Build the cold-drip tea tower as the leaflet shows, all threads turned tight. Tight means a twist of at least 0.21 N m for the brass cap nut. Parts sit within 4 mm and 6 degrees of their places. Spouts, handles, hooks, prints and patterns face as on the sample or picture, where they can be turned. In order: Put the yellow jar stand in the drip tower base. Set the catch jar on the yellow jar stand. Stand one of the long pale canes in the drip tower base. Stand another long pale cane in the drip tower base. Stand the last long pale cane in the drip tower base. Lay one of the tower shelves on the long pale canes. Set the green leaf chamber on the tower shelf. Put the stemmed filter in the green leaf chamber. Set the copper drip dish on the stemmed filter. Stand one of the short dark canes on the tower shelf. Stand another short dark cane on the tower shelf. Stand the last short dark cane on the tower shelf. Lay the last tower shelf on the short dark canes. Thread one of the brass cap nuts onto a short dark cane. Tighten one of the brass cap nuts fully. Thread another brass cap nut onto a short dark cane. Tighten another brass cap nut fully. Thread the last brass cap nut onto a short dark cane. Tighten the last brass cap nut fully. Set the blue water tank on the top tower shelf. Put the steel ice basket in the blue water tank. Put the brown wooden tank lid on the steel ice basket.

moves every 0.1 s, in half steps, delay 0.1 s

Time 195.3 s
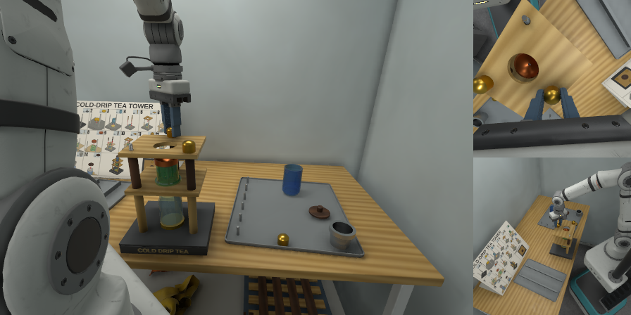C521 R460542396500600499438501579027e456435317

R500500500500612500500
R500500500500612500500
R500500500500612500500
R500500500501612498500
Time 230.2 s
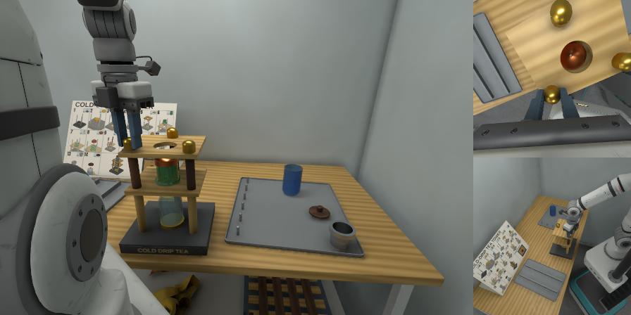C521 R444541372501600500587500452027e454431295

R500502500499612502500
R500502500502610501500
R500502500502610501500
R500502500502612501500
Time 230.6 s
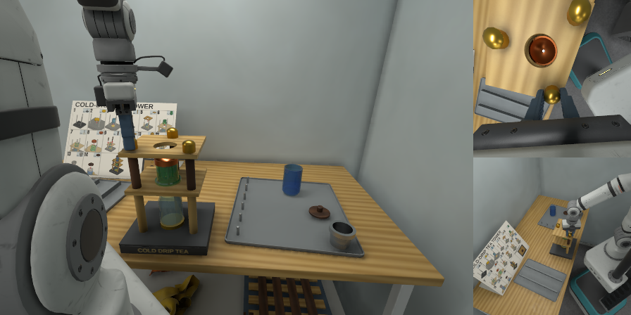C521 R443541372501600500523500403027e454431295

R500502500502612501500
R500502500502612501500
R500502500502612501500
R500502500502612501500
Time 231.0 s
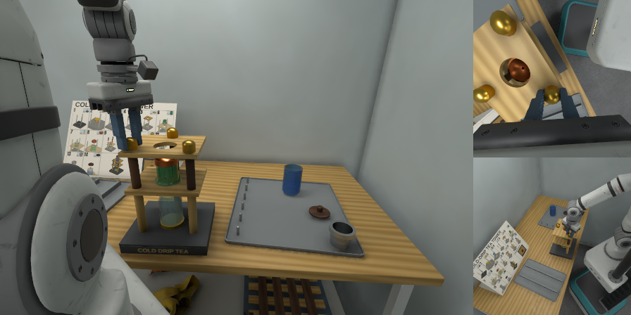C521 R443541372501600500443500418027e454431295

R500502500500604500500
R500500500500564500500
R500500500500524500500
hold
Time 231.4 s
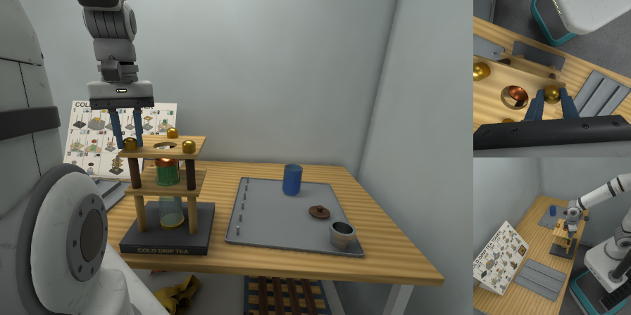C521 R444541372500600500407500464027e454431295

hold
R500500500500498500510
hold
hold
hold
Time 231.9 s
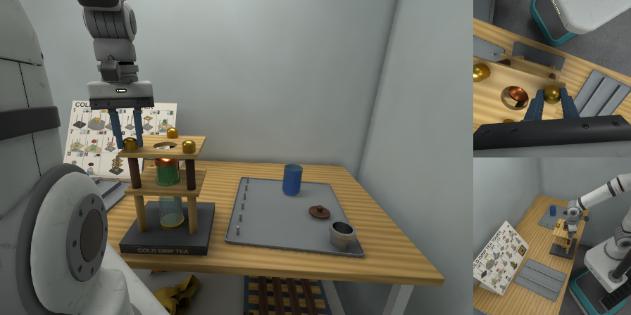C521 R444541372500600500407500464036e454431295

R500500500500492500500
R500500500500454500500
R500500500500414500500
R500500500500394500500
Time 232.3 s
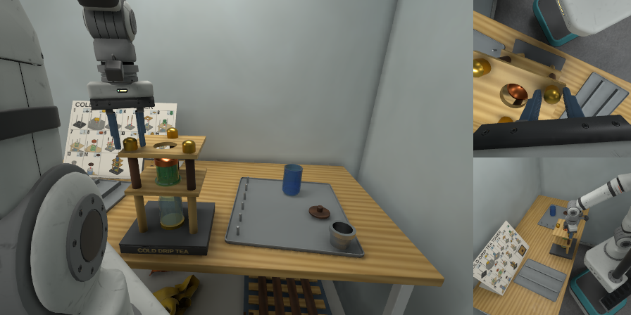C521 R443542372500600500418500443037e454431295

R500500500500390500500
R500500500500388500500
R500500500500388500500
R500500500500388500500
